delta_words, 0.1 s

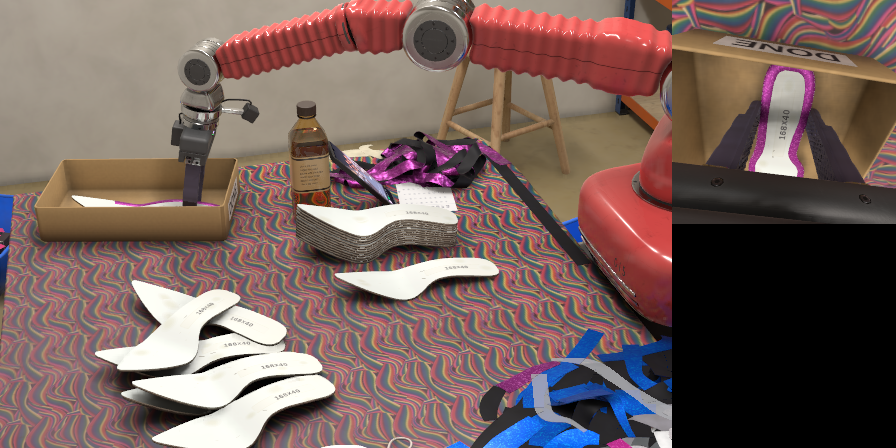R -291 942 1760, -18 98 0, -4 -1 -100, 54. Camera 966, -2 49 87, 100 3 0

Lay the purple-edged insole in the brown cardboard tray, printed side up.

R right 0 open 20
